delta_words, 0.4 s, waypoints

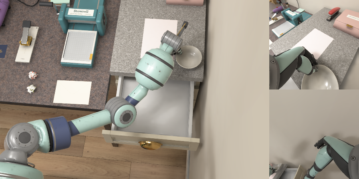R -60 980 -46, 16 51 85, 98 1 -19, 96, tips 15 -12 123, 21 106 124, 4 106 125, -13 107 122. L 108 1272 748, 56 83 3, 72 -46 -51, 0, tips 16 -42 124, 25 -52 125, 6 -53 124, -10 -43 56. Camera 1455, -6 91 41, 100 6 0

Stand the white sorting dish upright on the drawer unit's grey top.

R right 0 L right 6 down 14 away 7 ccw 1t507462477i493518490m498518489r500500500
